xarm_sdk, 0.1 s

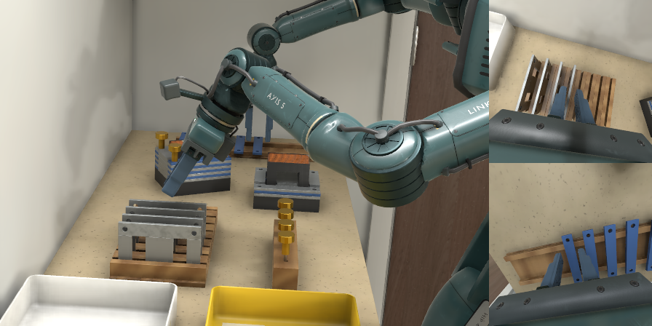R 359 -545 48, 0 0 -100, 98 -18 0, 30. L 573 -56 117, 49 -9 -87, -17 -99 0, 17. Base. Camera 646 1118 553, -15 -94 -32, -99 14 5
right.set_servo_cartesian([359.4, -544.8, 47.7, -180.0, 0.0, 79.8])
right.set_gripper_position(230)
left.set_servo_cartesian([573.5, -55.5, 116.6, 179.8, -29.9, -9.6])
left.set_gripper_position(131)
base.move(0.0, 0.0, 0.0)

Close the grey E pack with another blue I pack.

right.set_servo_cartesian([359.6, -542.5, 46.7, -180.2, 0.4, 79.8])
left.set_servo_cartesian([573.5, -55.5, 112.6, 179.8, -29.9, -9.6])
base.move(0.1, 0.0, 0.0)
